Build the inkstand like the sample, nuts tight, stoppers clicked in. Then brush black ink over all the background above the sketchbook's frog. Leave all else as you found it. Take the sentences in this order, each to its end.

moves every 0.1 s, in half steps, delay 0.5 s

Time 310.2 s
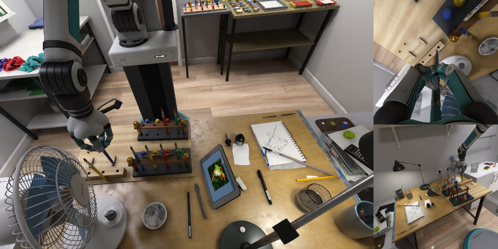C550 R426611330488599495490493401004t500492646i509497647m506509646r494509647l491497647e432494420

R537502588506480495500
R534504583506482495500
R528508570505486497500
R520512554503492497500
R512514531502496499500
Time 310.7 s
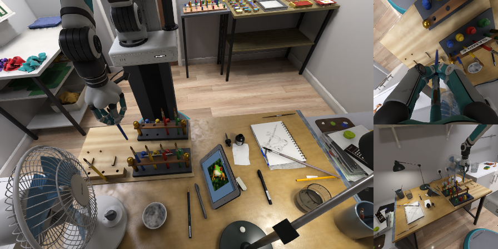C550 R437605353494600497511498401004t500492646i509497647m506509646r494509647l491498647e433483438

R502516513
R499512504
R498504501501500498500
hold
hold
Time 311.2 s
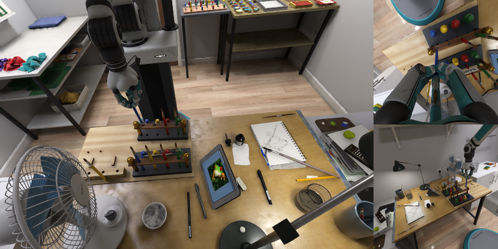C550 R446607373497600500525501403004t500492646i509497647m506509646r494509647l491498647e434479451

R499498502494500500500
R499498502489500503500m483478479r518477478l527511478
R499500504489500503500
R499500504489500501500
hold
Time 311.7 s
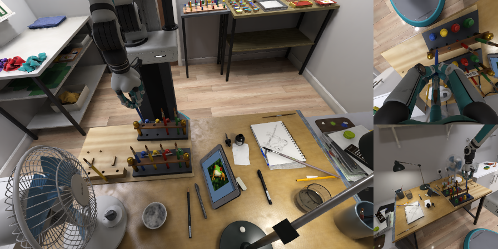C550 R446609375497600501526501404004t500492646i509497647m506509646r494509647l491497647e435479450

hold
hold
hold
R498500501
R498504501
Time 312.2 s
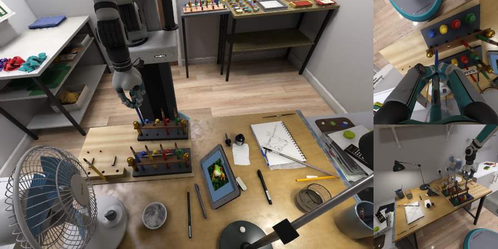C550 R446610375496600492526494404004t500492646i509497647m506509646r494509647l491498647e434479453

R497508503499500502500
R497508503
R498508501
R498508501
R498508501
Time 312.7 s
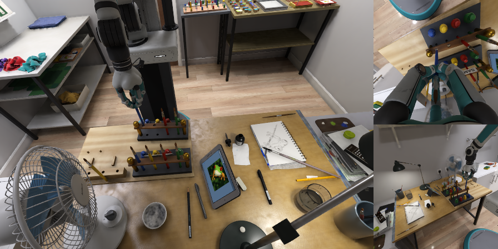C550 R446610374496600492526493404004t500492646i509497647m506509646r494509647l491498647e434479453

hold
hold
hold
R498514501
R498532501
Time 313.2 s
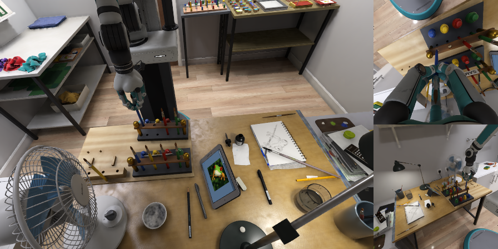C550 R446613375495600492526493404004t500492646i509497647m506509646r494509647l491498647e435479452

R498544501
R499548502
R499542502
R499532502
R499516502
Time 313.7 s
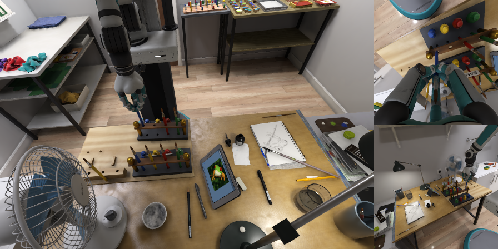C550 R446616375495600492526494404004t500492646i509497647m506509646r494509647l491498647e435479450

Rt500518488i474511479l527510478
R498498501
hold
hold
R498502501
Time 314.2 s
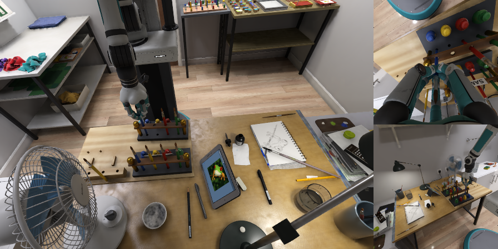C550 R446627375495600492526494404004t500492646i509497647m506509646r494509647l491498647e437483440

R498506501
R498510501
R498510501
R498508501
R498508501
R498510501
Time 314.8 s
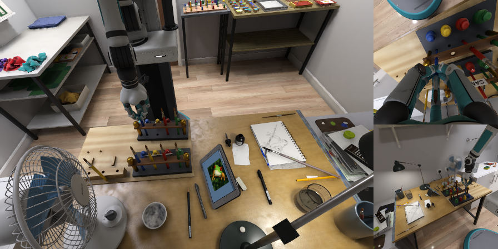C550 R446627375495600492526493404004t500492646i509498647m506509646r494509647l491498647e437483439

R499508502i474509479r519477477
R499504502
hold
hold
R498498501
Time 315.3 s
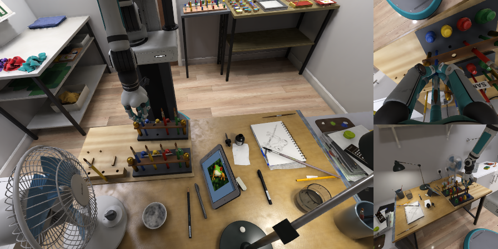C550 R446630374495600492526493404004t500492646i509498647m506509646r494509647l491498647e438484437

hold
hold
hold
Rt500511494i483506489m488486489r512485488l517506489
Rt500502499i497501498m498497498r502497498l503501498
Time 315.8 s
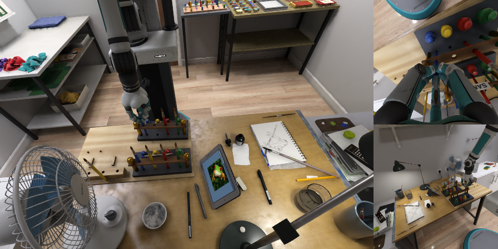C550 R446631374495600492526493404004t500492646i509498647m506509646r494509646l491498647e438485436

Rt500499500i501500500m500501500r500501500l499500500
Ri501500500l499500500
Rt500499499i501500499m500500499l499500499
Rt500499499m500500499r500500499
Rt500496499i503499499m502503499r498503499l497499499
Rt500492500i507497500m505506500r495506499l494498500
Rt500490501i510496500m507509500r494508500l492497500
Ri507497500m504505500r496505500l493497500
Rm502502500
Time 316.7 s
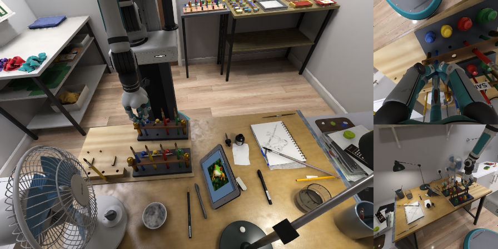C550 R446631374495600492526493404009t500489647i512497647m507511647r492511647l488497647e438484436

hold
hold
hold
R499486502
R497468503
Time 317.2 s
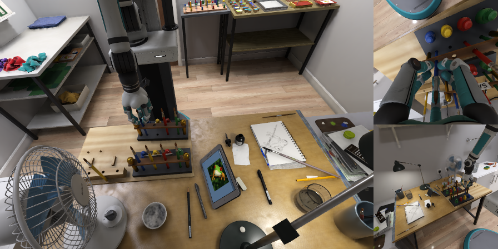C550 R446631374495600492526493404027t500479647i520494646m513518646r488518646l481495646e438485436

R497444503
R498428501
R496424499498500499500
R492428493497502497500
R474440474495504496500
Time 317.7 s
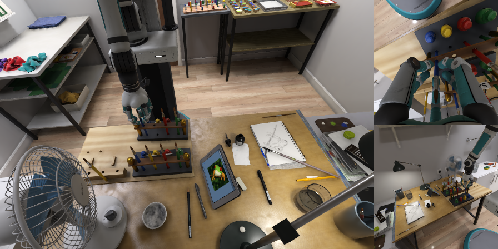C550 R446630374495600492526493404028t500478647i521493646m513518646r487518646l479494646e438484437

R455454454491504495500
R443472438487508494500
R437484430483510493500
R433492429481510494500
R433494429479510494500
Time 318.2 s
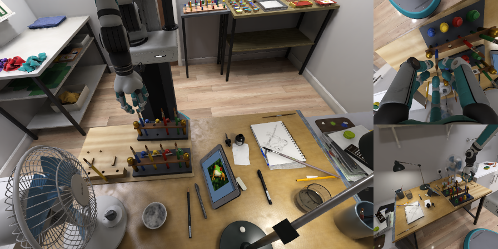C550 R446612374496599490526492404028t500478647i521493646m513518646r487518646l479494646e435479452

R433498429479510494500
R435500429481512494500
R438502434483510495500
R442502440484508497500
R455504454488506499500
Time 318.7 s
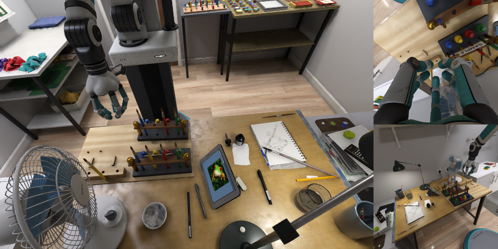C550 R431605356500597478518478404028t500478647i521493646m513518646r487518646l479494646e431479450

R472506467492504498500
R488510476
R500514477496500501500
R508516473
R509512467
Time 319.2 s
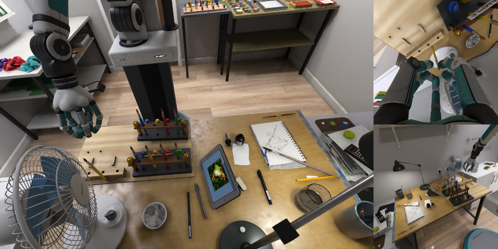C550 R413605336502592462507462408028t500478647i521493646m513518646r487518646l479494646e425483439

R508510471
R507508477
R504502487
hold
hold
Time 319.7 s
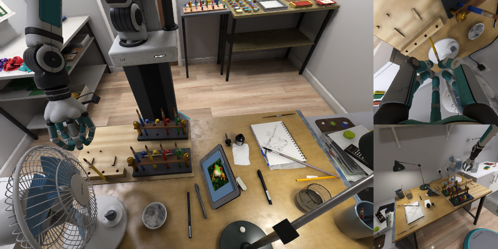C550 R411608327502590457506457410028t500478647i521493646m513518646r487518646l479494646e423487432

hold
R500512500
R501526498
R498536499
R498542501
